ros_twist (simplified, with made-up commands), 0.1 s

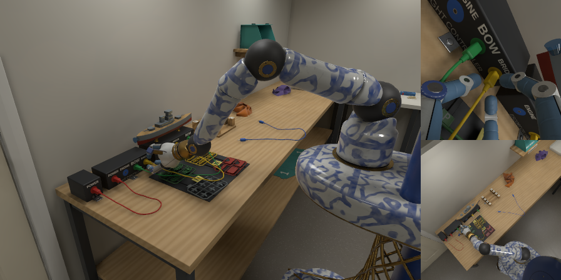R 709 221 41, 87 0 -50, 25 -87 43, 28, tips 0 -23 147, 19 11 147, -19 11 147. Base. Camera 49 826 514, 51 -76 -41, -83 -55 0

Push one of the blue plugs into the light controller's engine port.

twist: {linear: {x: -0.004, y: -0.003, z: -0.002}, angular: {x: 0.00, y: 0.00, z: 0.00}}
gripper: {position: 0.031}
thumb: {thumb_x: 0.000, thumb_y: 0.000, thumb_z: 0.000}
index: {index_x: 0.000, index_y: 0.000, index_z: 0.000}
middle: {middle_x: 0.000, middle_y: 0.000, middle_z: 0.000}
cmd_vel: {linear: {x: 0.000, y: 0.000}, angular: {z: 0.00}}
